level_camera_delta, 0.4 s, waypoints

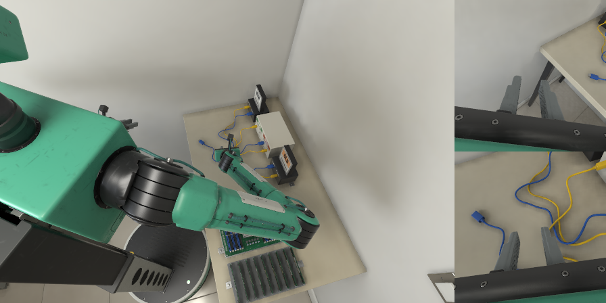R -3 938 589, -6 67 74, 100 -1 9, 32. L -440 828 658, 42 57 71, 86 0 -51, 27. Base. Camera 1019, 0 85 52, 100 0 0

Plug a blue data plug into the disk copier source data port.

R440511528505449502500 L500500500 B500500500
